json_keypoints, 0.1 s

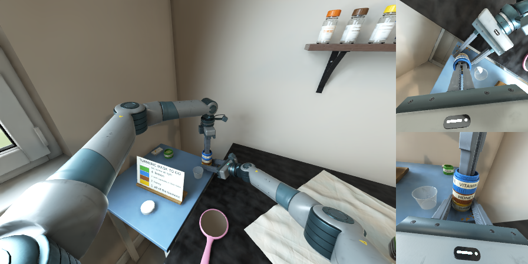R 735 313 18, 20 92 -35, 98 -21 0, 57. L 735 316 109, 0 0 -100, -77 -64 1, 7. Base. Camera 136 45 617, 76 41 -51, 48 -88 0
{"right": {"points": [710.8, 202.9, 59.2, 697.4, 321.1, 17.8, 772.3, 304.7, 17.7]}, "left": {"points": [735.2, 316.8, 229.0, 724.7, 307.7, 109.0, 745.1, 324.7, 108.9]}, "base": [0.0, 0.0, 0.000]}

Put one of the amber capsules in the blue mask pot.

{"right": {"points": [710.9, 202.9, 58.7, 702.6, 319.9, 17.2, 767.2, 305.8, 17.1]}, "left": {"points": [734.6, 316.7, 228.5, 721.0, 304.9, 108.5, 749.1, 328.3, 108.6]}, "base": [-0.1, 0.0, 0.000]}
